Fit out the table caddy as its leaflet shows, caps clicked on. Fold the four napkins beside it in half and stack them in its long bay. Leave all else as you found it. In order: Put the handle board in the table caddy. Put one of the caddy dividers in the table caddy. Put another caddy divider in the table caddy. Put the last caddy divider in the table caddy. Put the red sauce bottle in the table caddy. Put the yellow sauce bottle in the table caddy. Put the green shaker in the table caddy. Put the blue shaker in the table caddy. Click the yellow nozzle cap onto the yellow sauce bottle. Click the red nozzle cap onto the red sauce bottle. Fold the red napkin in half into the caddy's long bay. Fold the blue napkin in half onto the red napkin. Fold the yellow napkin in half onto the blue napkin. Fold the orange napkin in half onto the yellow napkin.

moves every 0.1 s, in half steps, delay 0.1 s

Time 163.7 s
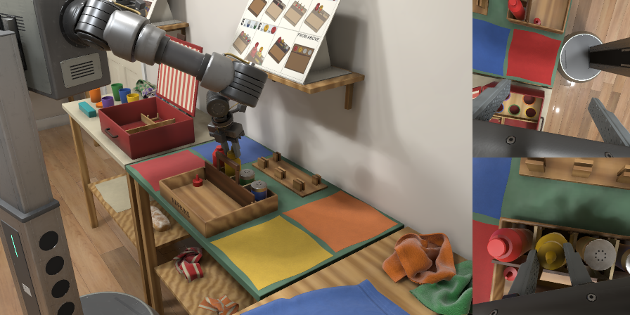C526 R490683616518595525582500442035e501598544 L410601653509598485416500446110e358503697

R500510500
R500512500
R500516500
R500518500
R500518500
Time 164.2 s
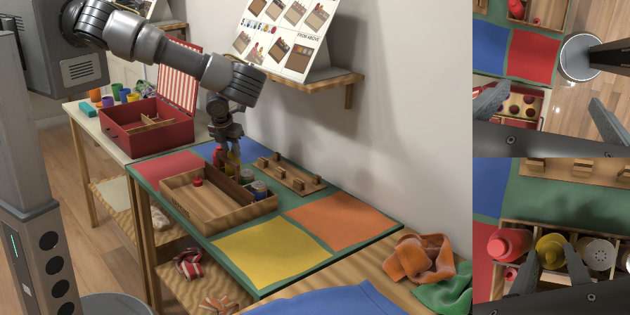C526 R491683616519595525582499442035e501599543 L409601653509598485416500446110e358503697

R500520500
R501522502
R501522502
R498522501
R498524501
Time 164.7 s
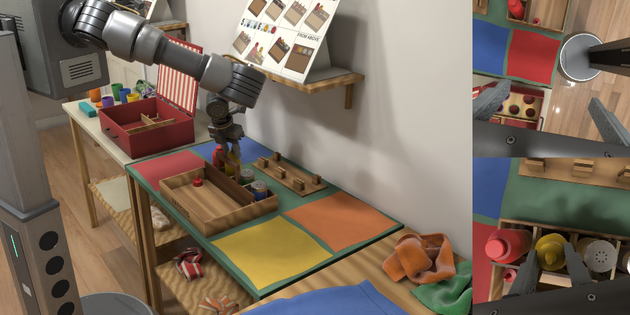C526 R491684616519595525582499442035e501599543 L409601653509598485416500446110e358503697

hold
hold
hold
R499516498
R499508498
R499502498
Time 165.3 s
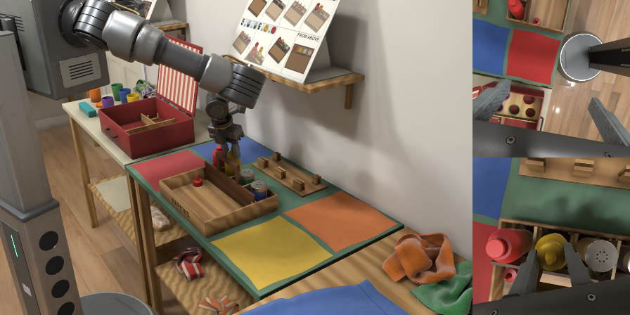C526 R491684616519595526582500442035e501599543 L410601653509598485416500446110e358504697

R499496498
R499492498
R498488501
R498488501
hold
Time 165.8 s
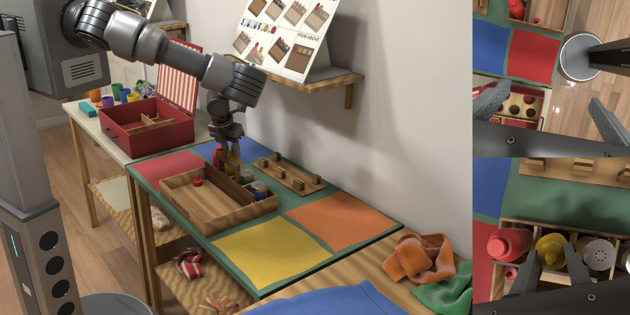C526 R490682616518595525582500443035e501598544 L410601653509598485416500446110e358503697

hold
hold
R500502500
R497506499
R497508499
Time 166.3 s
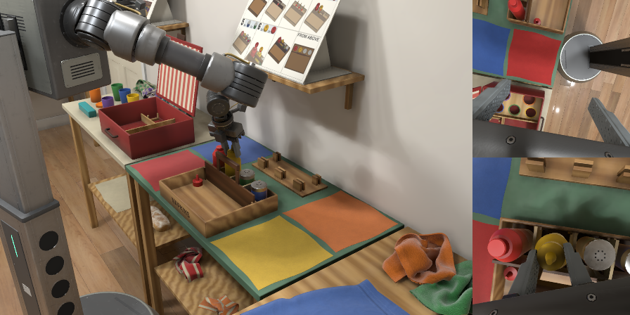C526 R490683616518595525582500442035e501599544 L410601653509598485416500446110e358503697

R498506501
R500502500
hold
hold
R499500498500500500515
hold
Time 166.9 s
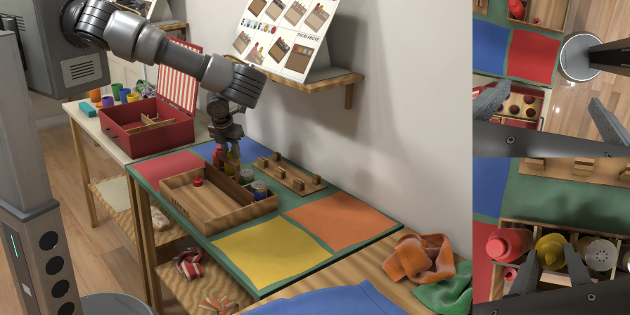C526 R490684616518595525582500442035e501599543 L410601653509598485416500446110e358503697

hold
R500500500
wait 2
R499488498
R496476497
R495460496
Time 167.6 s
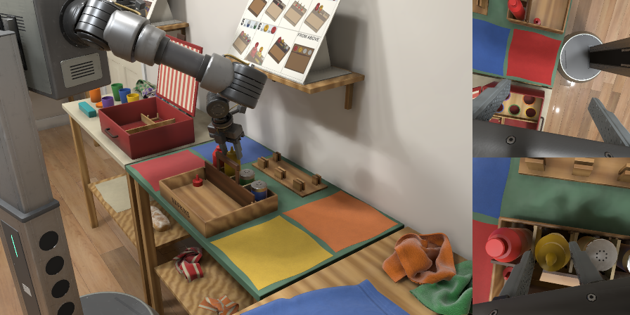C526 R490682616518595525582500442050e501598543 L410601653509598485416500446110e358503697

R493452495500498500500
R481458494500488500500
R469474494497478499500
R465486494496472500500
R461490496496470500500
